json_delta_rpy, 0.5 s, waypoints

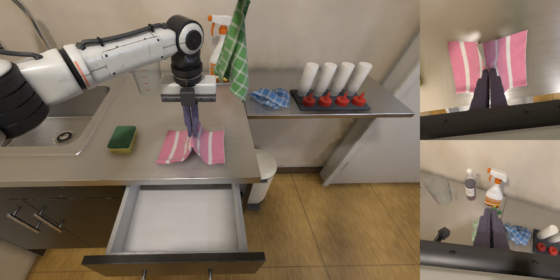R 681 -74 1289, 75 15 -64, 20 -98 1, 2. L 561 50 979, 0 0 -100, 0 -100 0, 4. Base. Head 0 46. Camera 151 0 1367, 70 0 -72, 0 -100 0

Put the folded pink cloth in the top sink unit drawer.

{"right": {"position": {"x": 0.0, "y": -0.1, "z": -0.2}, "grip": 0.03}, "left": {"position": {"x": -11.1, "y": 0.6, "z": 72.4}, "rotation": {"roll": 0.0, "pitch": 0.1, "yaw": 0.0}, "grip": 0.05}, "base": {"forward": 0.2, "left": 0.0, "turn_left": 0.0}, "head": {"pan": 0.0, "tilt": -0.1}}
